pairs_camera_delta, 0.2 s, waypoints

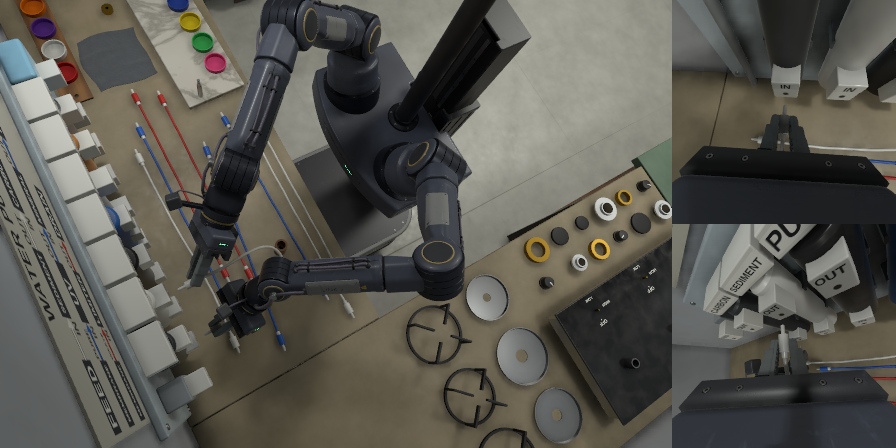R -269 101 930, -41 86 30, -49 -48 73, 14. L -262 228 1075, -65 54 53, -50 -84 23, 14. Base. Camera 2087, 18 -27 -94

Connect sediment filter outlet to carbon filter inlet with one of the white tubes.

R: position x=-15 y=+9 z=-5 rotation rx=-0.5 ry=-0.5 rz=+0.9 grip=-14 | L: position x=-15 y=+9 z=-5 rotation rx=+0.1 ry=-0.8 rz=-0.5 grip=-14 | base forward=+0 left=+0 turn_left=+0.0
